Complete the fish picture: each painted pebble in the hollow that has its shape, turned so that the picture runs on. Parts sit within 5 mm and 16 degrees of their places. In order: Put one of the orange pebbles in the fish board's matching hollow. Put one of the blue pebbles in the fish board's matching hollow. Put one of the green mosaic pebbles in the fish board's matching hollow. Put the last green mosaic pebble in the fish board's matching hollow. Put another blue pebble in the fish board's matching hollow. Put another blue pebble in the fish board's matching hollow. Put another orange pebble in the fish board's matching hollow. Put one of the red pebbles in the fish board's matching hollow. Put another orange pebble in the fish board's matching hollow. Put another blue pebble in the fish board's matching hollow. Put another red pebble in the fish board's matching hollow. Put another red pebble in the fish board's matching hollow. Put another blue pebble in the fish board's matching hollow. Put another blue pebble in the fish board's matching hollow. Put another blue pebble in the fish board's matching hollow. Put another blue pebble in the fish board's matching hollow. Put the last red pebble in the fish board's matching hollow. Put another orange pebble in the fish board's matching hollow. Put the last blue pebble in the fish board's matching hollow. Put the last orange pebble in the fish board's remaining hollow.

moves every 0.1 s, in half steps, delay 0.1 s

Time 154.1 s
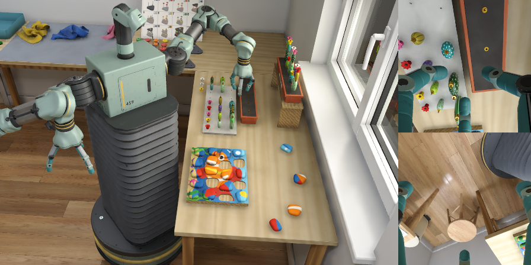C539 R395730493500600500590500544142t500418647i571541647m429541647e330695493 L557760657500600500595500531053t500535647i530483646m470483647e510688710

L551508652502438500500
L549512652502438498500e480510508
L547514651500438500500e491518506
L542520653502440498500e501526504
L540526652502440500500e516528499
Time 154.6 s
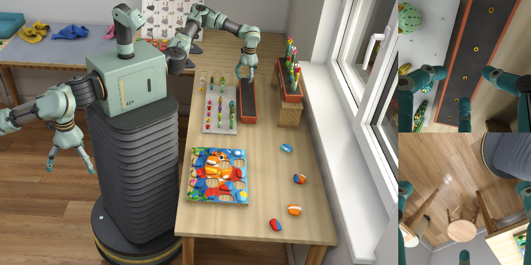C539 R396730493500600500590500544142t500418647i571541647m429541647e330695493 L569762692500600499568501573053t500535647i530483646m470483647e503689713

L538534652502440498500e529534495
L537542647502440500500e541544489
L534552641502444498500
L530566630502450498500
L525572606502458498500
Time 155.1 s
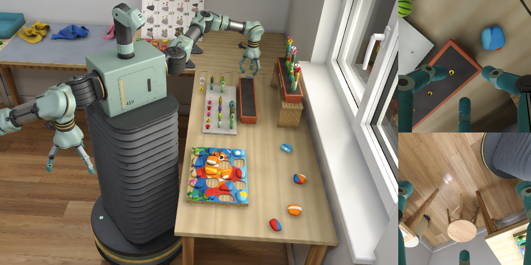C539 R396730494500600500590500544142t500418647i571541647m429541647e330695493 L577770723499600499531501595053t500535647i530483646m470483647e510697711

L517568572502472498500
L509552538502484500500
L503530515
hold
hold
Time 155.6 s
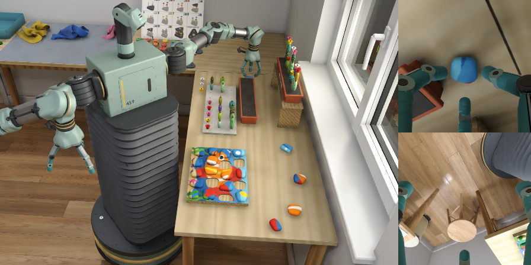C539 R396730494500600500590500544142t500418647i571541647m429541647e330695493 L581783739499600500511500599053t500535647i530483646m470483647e520708707

hold
hold
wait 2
L496496499
L494496497
hold
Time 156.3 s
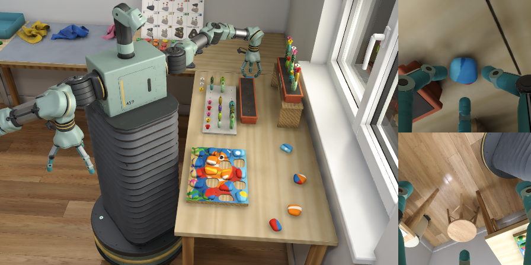C539 R396730494500600500590500544142t500418647i571541647m429541647e330695493 L581784738500600500511500599053t500535647i530483646m470483647e520708707

L496498499
hold
hold
L500506502500496498500t500502500i502499500m498498500
L499516504500494498500
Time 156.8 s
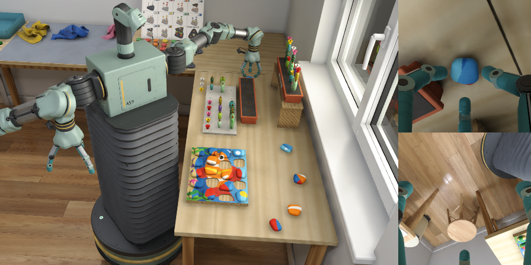C539 R396730494500600500590500544142t500418647i571541647m429541647e330695493 L580784738500600500511500599053t500535647i530483646m470483647e520708707

L497528506500494500500
L497536506500496500500
L498536502
L500530500
L500518500
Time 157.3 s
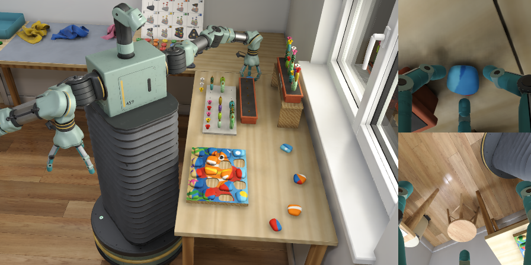C539 R396730494500600500590500544142t500418647i571541647m429541647e330695493 L580790739500600500507500600058t500537647i532482646m468481647e521712706

hold
hold
L496500501
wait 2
Lt500491499i493504500m507504500
Lt500497499i498501500m502501500
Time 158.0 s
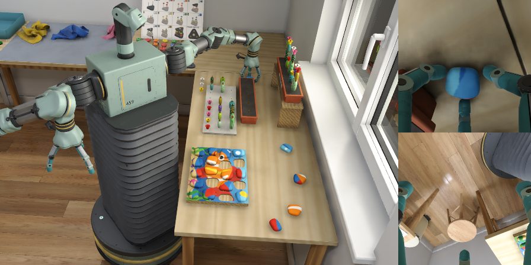C539 R396730493500600500590500544142t500418647i571541647m429541647e330695493 L581792739500600500507500600057t500537647i532482646m468482646e522714705

Lt500493498i492504498m508505498
Lt500490497i487507496m513508496
Lt500489497i486508495m515508495
Lm512507496
L498488502
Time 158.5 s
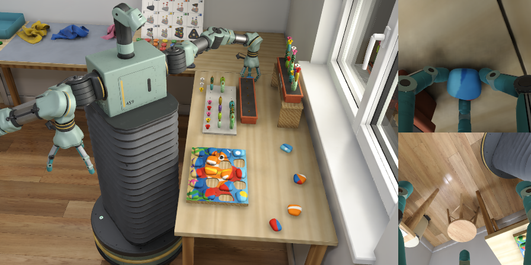C539 R396730494500600500590500544142t500418647i571541647m429541647e330695493 L580792739500600500507500600044t500530646i526484645m474485645e522714705

L498468502
L498434500i489508496
L496394499
L497384475500512500500e468428518
L497408432498534500500e459436521
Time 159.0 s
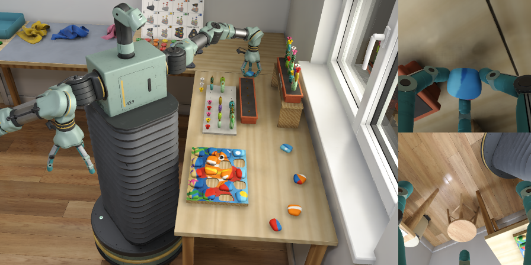C539 R396730494500600500590500544142t500418647i571541647m429541647e330695493 L580781739500600500508500600044t500530646i526485645m474485645e520708707

L498442390498556500500
L499470364500572500500
L498480349500578500500
L495488342500582500500e489478502
L492490340498582500500
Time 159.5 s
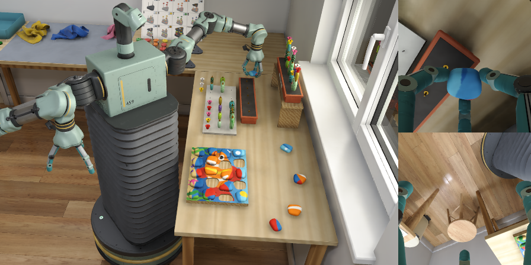C539 R396730494500600500590500544142t500418647i571541647m429541647e330695493 L581771715500600501549499587044t500530646i526485645m474485645e513696710

L489494341498584500500
L487494341498582500500
L487496343498584500500e538494481
L485498342498582500500e547502476
L483498342498584502500e554504472
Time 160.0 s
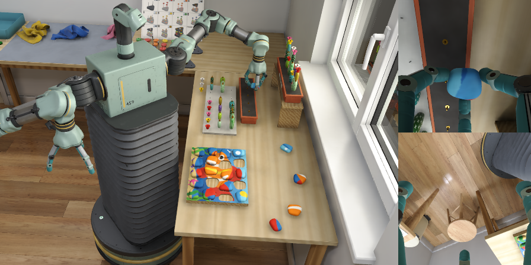C539 R396730493500600500590500544142t500418647i571541647m429541647e330695493 L579770681500600501590499543044t500530646i526485645m474485645e516693708

L483498344500582500500e566506462
L481500344500584500500
L479500343500582500500
L477500343498584500500
L474500345498582502500
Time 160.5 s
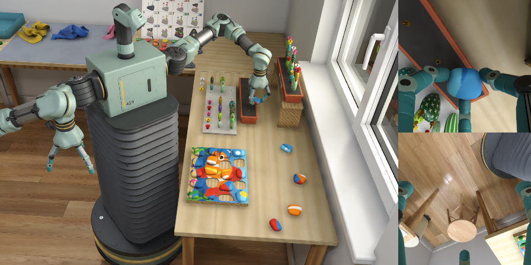C539 R396730493500600500590500544142t500418647i571541647m429541647e330695493 L576771651500600501599500489044t500530646i526485645m474485645e530694700

L474502345498584500500
L472502346500582500500
L470502346500584500500
L468502345500582500500
L466502345498582500500
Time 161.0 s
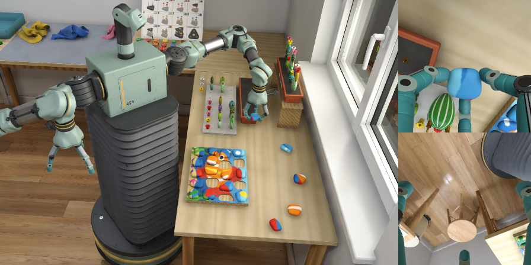C539 R396730493500600500590500544142t500418647i571541647m429541647e330695493 L571772614500600500571500429044t500530646i526485645m474485645e548701683

L464504347498582500500e570554367
L464504347498582500500e561544359
L462504348500584500500e553534351
L460504348500584500500e542530343
L457506349500582500500t500490497i490508497
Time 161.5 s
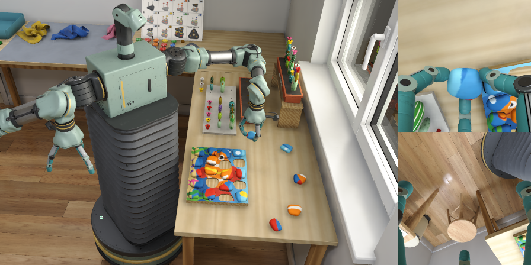C539 R396730493500600500590500544142t500418647i571541647m429541647e330696493 L563773581500600500517500402044t500530646i526485645m474485645e563712655

L457508349498582500500
L455510351498582500500
L453510351498582498500
L453512351498582498500i489508496m510506497
L450516354498580498500
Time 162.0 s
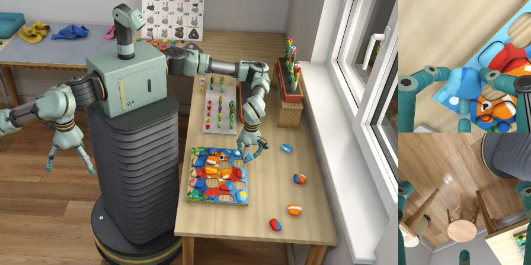C539 R395730493500600500590500544142t500418647i571541647m429541647e330695493 L554776549500600500458500409044t500530646i527485646m475485645e567715622

L454520367498574500500
L462524397498558500500
L475520430498540500500
L486514467500522500500
hold
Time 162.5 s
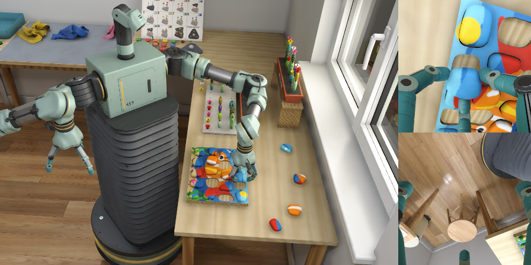C539 R395730493500600500590500544142t500418647i571541647m429541647e329696493 L546781525500600500423500436044t500530646i527485646m475485646e561716595

hold
hold
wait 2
Li488508495m509507496
hold
L503496505
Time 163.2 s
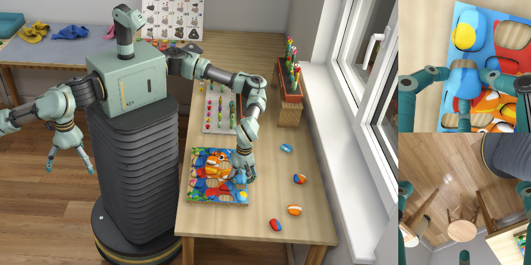C539 R395730493500600500590500544142t500418647i571541647m429541647e329696493 L546781524500600500421500438044t500530646i527485646m475485646e561716593

hold
hold
hold
L500504502500502500500
L500510500500504500500
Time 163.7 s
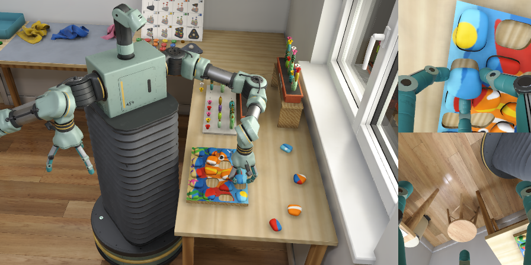C539 R395730493500600500590500544142t500418647i571541647m429541647e329696493 L546781525500600500421500438044t500530646i526485646m474486646e561716594

L498520500500506500500
L500524500
L500524502
L500518502
L500510502
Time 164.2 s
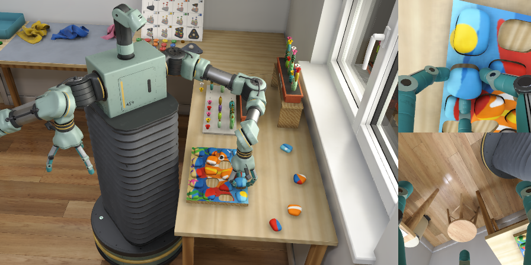C539 R395730493500600500590500544142t500418647i571541647m429541647e329696493 L546786524500600500420500440044t500530646i526485646m474486646e560718593

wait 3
L500498502t500492497i492506497m507505497
Lt500497499i497502499m503502499
L499496504t500501500i501500500m499500500
L499484504t500502500i501499500m499499500
L499468504t500501500
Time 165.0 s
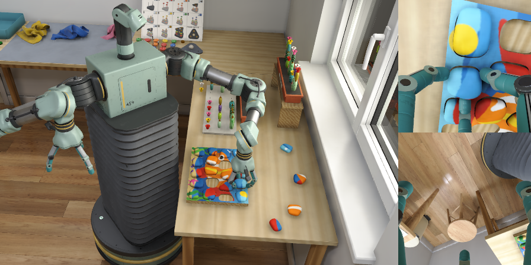C539 R395730493500600500590500544142t500418647i571541647m429541647e329696493 L546787524500600500420500440047t500532646i528484646m473485646e560720593

L500442502m499499500
L500424502t500501500i501499500
L500424502m498499500
L499440504i501499501m499499501
L499466504
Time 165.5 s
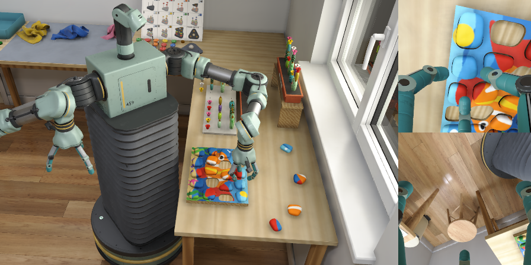C539 R395730493500600500590500544142t500418647i571541647m429541647e329696493 L546776524500600500420500440049t500533646i528484646m472484646e561713593

hold
L500494502t500501501
hold
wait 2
B501499500
B505494500
